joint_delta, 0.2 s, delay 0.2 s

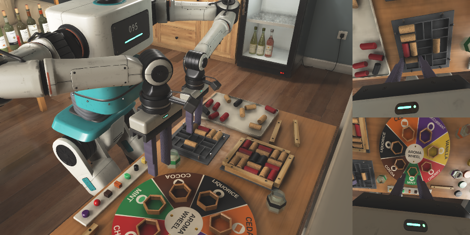R joints 119 64 -116 116 -78 86 -122, 400 -300 167, 0 0 -100, -17 -99 0, 40. L joints 92 26 -110 120 -98 73 90, 331 75 29, 0 0 -100, -8 -100 0, 52. Torso joints 293. Base. Camera 688 -773 668, -38 75 -55, 89 45 -1

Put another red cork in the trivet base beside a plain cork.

R500501500501499499500500 L509501509504512507500507 B500500500
